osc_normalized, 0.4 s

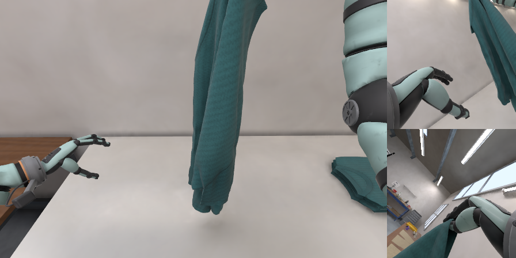R 483 -68 1601, -2 84 -54, -1 54 84, 0, tips 9 33 104, 18 37 104, 3 42 107. L 442 241 1179, 36 -65 -67, -77 19 -61, 70, tips 13 2 105, 18 -81 106, 3 -81 105. Base. Head 0 33. Camera 96 1 1512, 82 0 -57, 0 -100 0

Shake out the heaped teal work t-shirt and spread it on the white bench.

[-0.099, 0.028, 0.019, -0.020, 0.000, 0.120, 1.00, 0.000, 0.000, 0.000, 0.000, 0.000, 0.000, 0.000, 0.000, 0.000, 0.101, -0.083, -0.336, -0.295, 0.130, -0.118, -0.73, 0.000, 0.000, 0.000, 0.000, 0.000, 0.000, 0.000, 0.000, 0.000, 0.000, 0.000, 0.000, 0.000, 0.000]
